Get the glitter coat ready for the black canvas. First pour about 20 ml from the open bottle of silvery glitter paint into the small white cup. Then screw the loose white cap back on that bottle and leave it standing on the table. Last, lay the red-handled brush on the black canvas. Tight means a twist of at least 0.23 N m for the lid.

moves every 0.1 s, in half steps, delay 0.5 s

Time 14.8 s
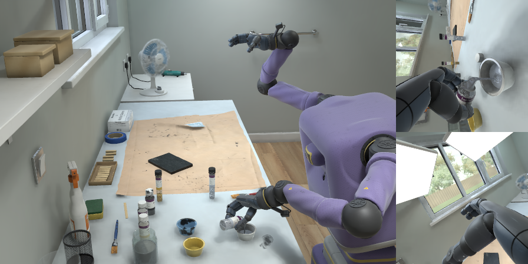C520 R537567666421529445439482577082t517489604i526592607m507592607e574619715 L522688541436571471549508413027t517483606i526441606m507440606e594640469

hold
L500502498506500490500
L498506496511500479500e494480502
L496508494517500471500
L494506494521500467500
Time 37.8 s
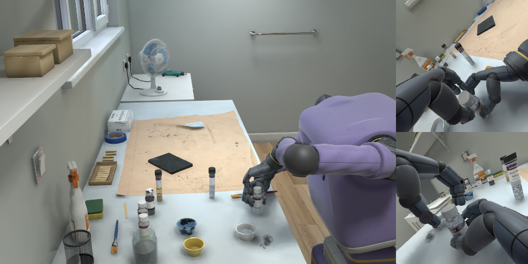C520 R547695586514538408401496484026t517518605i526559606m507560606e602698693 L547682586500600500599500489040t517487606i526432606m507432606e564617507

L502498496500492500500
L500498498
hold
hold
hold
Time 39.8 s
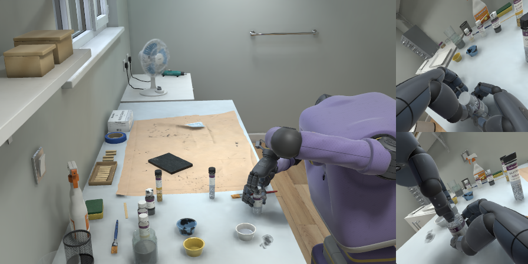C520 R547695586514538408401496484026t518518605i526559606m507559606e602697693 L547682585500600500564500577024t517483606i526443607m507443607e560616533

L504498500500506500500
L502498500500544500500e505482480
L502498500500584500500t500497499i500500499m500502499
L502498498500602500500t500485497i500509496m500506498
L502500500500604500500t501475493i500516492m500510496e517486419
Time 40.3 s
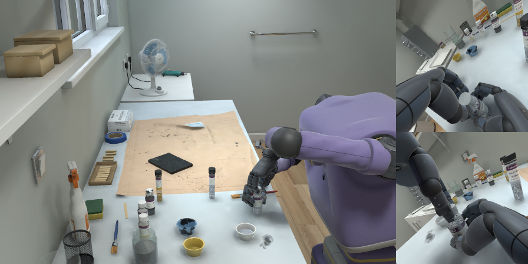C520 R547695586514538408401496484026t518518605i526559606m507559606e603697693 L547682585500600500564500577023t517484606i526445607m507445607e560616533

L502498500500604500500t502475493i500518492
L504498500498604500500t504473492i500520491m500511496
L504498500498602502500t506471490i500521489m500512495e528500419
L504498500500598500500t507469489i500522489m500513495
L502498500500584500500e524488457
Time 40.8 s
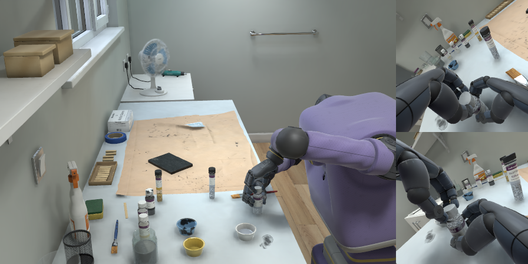C520 R547695586514538408401496484026t518518605i526559606m507559606e603697693 L547682585500600500597500526020t516482605i526445607m507445607e561612523

L502498500500568500500t509470489
L504498500498558498500
L504498500498554498500
L502498500500550500500
L502498500500544500500
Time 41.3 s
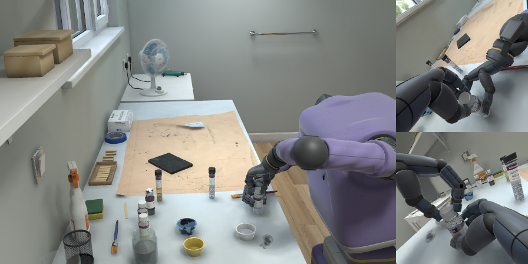C520 R547696586514538408401496484026t517518605i526559606m507559606e603698693 L547682586500600500578500437018t513480605i526446607m507446607e568610502

L502500500498540500500e492534492
L502500500498542498500t509469488e487568481
L502500498498546498500e487584479
Rt501534487 L504500498498556498500e485602487
L504498500498566498500e482606505
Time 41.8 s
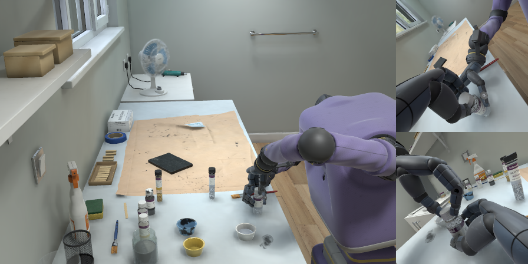C520 R547696586514538408401496484026t517518605i526559606m507559606e603698692 L547682586499600500536501407018t514480605i526447607m507447607e571604500

L504498498500562498500e485588517
L504498498500538498500t510469488i500521489
hold
hold
hold
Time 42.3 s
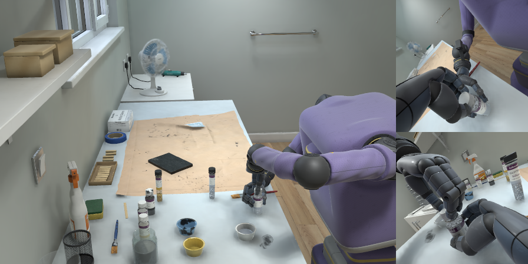C520 R547696586514538409401496484026t517518605i526559606m507559606e603698692 L547683586499600500491500400018t514480605i526446607m507447607e569621496

hold
hold
hold
L502498498498542502500
L502498498498578502500
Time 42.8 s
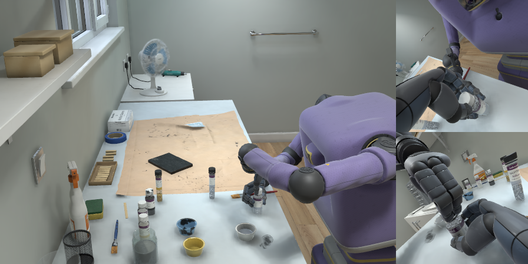C520 R547696586514538409401496484026t517518605i526559606m507559606e603698692 L548683586500600501468501405018t515481605i526446607m507446607e567632498

L502498500498558500500
L504498500498522500500
hold
L502498498
hold
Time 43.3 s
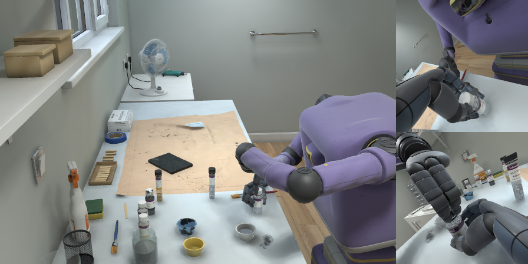C520 R547696586513538409401496484026t517518605i526559606m507559606e603698692 L548683586500600501449501414019t517481606i526446607m507446607e566633501

hold
hold
Lt503468488
L502498498498522500500
L502498498498564500500e482500555
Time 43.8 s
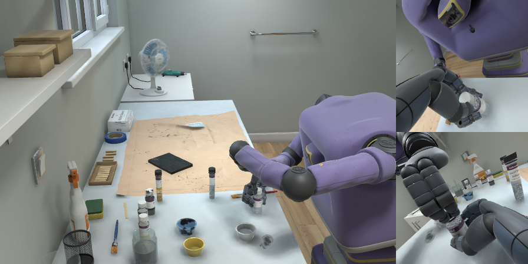C520 R546696586513538409401496484026t517518605i526559606m507559606e603698692 L548682586500600501435501424019t520481606i526446607m507446607e564635506

L502498498498570500500
R504496502498498500500 L502498500498538500500
Lt500469488
L502498496498502502500
L502498498t498469488
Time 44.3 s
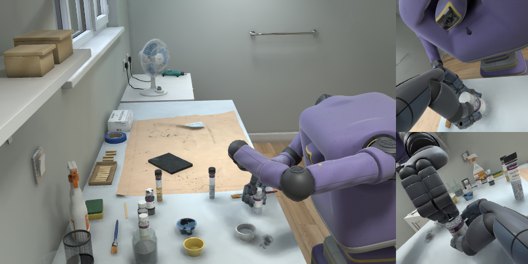C520 R546696586513538409401496484026t517518605i526559606m507559606e603698692 L548683586500600501426501433019t520481606i526446607m507446607e563636507

hold
hold
Lt497469488
L502498498498520502500
L502498498498560502500
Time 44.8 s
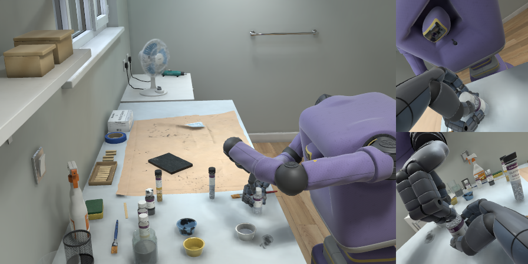C520 R546696586513538408401496484026t518518605i526559606m507559606e603698692 L548683586500600501411501454019t523481606i526446607m507446607e561636515

L500498498498572500500e489494561
L500498500500542500500t496470489
R504496500 L502498498500514502500
hold
Lt492471488m500513494
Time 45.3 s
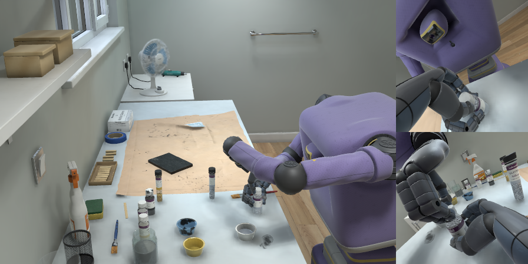C520 R546696586513538408401496484026t518518605i526559606m507559606e603698692 L548683585500600500407500464018t521481606i526446607m507446607e560636517

hold
hold
Lt491471489
L502498498498504502500
L502498498498530502500
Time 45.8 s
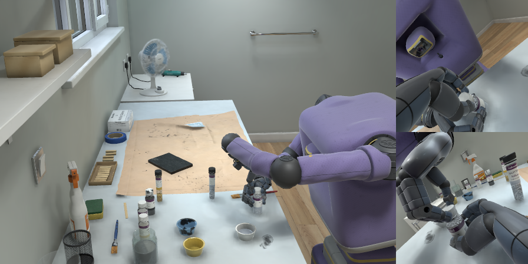C520 R546696586513538408401496484026t518517605i526559606m507559606e603698692 L548683585500600501400500490017t524479605i526447607m507447607e559635524

L502498500500556500500t490471489e496488544
L502496500500546500500
Lt489471488
hold
hold
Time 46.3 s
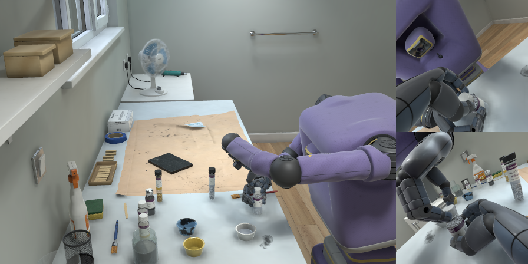C520 R546696586513538408401496484026t518517606i526559606m507559606e603698692 L548683585500600500400500494017t523479605i526447607m507447607e559635524

R504498500 Lt488470488
hold
hold
Rt498535486i500478490m500488496 Lt487470488
hold
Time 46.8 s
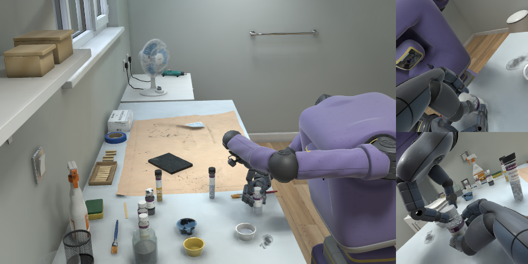C520 R546695586513538408401496484026t519517606i526559606m507559606e603698692 L548682585501600500402501518017t523480605i526447606m507447606e558633530

Rt498524493i500485495m500492498 L502498500500498502500
R504496502t499506499i500496499m500498499 L502498498500484502500t486470487
R502494504t500498500i500501500m500501500 L502498498500472500500
Rt500497500i500503500m500503500 L500498498500466500500e501500480
R502494504t500493500i500506500m500507500 L502498500500468502500
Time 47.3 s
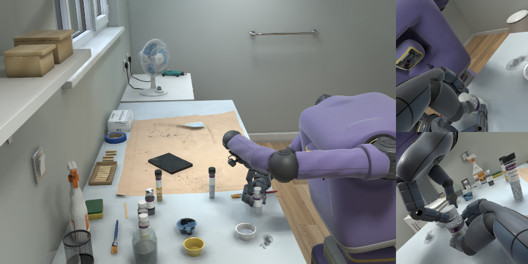C520 R546695586513537408401496485026t519517606i526559606m507559606e603698692 L548683585500600500402500518017t522480606i526447606m507447606e558633530

R503488516t499486499i500517500m500517500 L502498500500482502500t501469489m500512495
R501480530t499490500i500517500m500517500
R496472542t499495500i500510500m500514499 Lt509471491
R494472544i500501500m500502500 L502498500t510478495i500516492m500510495
R496476536t499501500i500496500m500497500 Lt512484498i500511495m500507497
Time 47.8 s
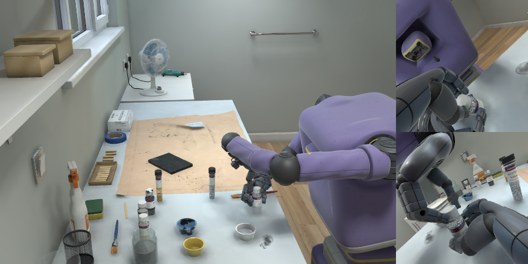C520 R546695587513537408401496484032t519514606i526563606m507563606e603697693 L548683585501600500400501497019t507481604i526446607m507446607e559634526

R497482526m500496500 Lt511485499i500510496
Lt508484498
R502494502 Lt503484497m500506498
Lt501481495i500511495m500507497
Lt501478494i500514494m500508496
